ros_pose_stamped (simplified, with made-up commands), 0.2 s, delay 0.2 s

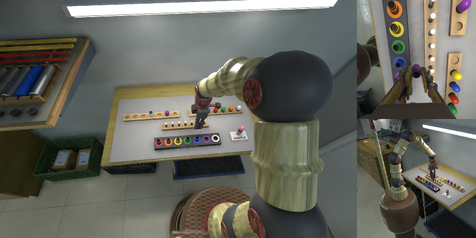R 509 98 117, 0 0 -100, 99 12 0, 22. Camera 48 195 860, 55 2 -83, 3 -100 0
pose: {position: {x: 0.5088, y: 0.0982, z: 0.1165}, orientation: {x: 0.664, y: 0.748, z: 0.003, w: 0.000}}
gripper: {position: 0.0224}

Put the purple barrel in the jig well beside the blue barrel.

pose: {position: {x: 0.4594, y: 0.0444, z: 0.0941}, orientation: {x: 0.664, y: 0.748, z: -0.003, w: 0.000}}
gripper: {position: 0.0000}
